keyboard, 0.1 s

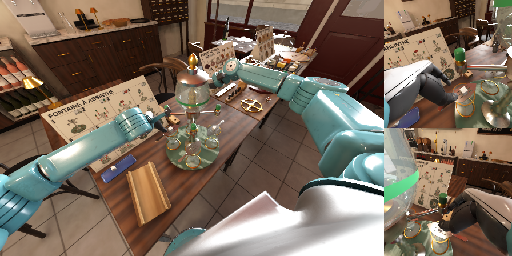R 4 373 500, -41 81 -42, -74 -2 68, 12, tips 15 28 124, 15 66 126, 6 44 74. L -128 406 371, 38 88 27, 61 -2 -79, 14, tips 15 -27 124, 15 -67 126, 6 -44 71. Base. Camera 572, 0 74 67, 100 0 0

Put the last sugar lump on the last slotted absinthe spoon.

L> a9 f1 s4 k1 e3 j2 middle 0 0 1
